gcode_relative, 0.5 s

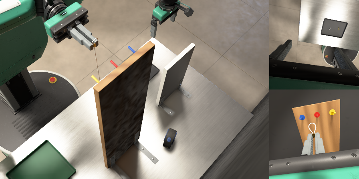R 517 97 571, 100 0 0, 0 -100 1, 7. L 449 518 232, 0 0 -100, 0 -100 0, 110. Camera 919 -198 1226, -31 37 -88, 72 69 4

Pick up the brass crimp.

T1 G91 G1 X24.3 Y-6.6 Z2.5 A0.0 B0.0 C0.0 S0.0
